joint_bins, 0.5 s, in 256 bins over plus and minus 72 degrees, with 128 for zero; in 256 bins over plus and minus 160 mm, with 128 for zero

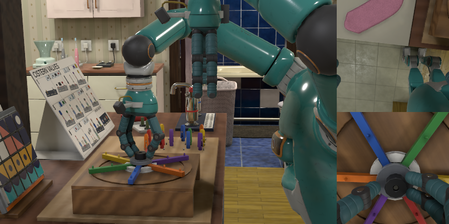R joints 145 39 -103 87 124 -77 99, 489 18 121, 0 -1 -100, 87 -50 0, 30, tips 0 -24 145, 12 23 146, -12 24 147. L joints 169 94 -97 108 -48 116 -35, 344 296 324, 0 0 -100, 0 -100 0, 126, tips 0 75 145, 12 -74 147, -12 -74 147. Torso joints 392. Base. Camera 353 1223 466, 6 -98 -20, -100 -6 -2

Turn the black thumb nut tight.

117 130 145 129 115 118 27 62 128 128 128 128 128 128 128 128 128 128 128 128 128 128 128 128 255 128 128 128 128 128 128 128 128 128 128 128 128 128
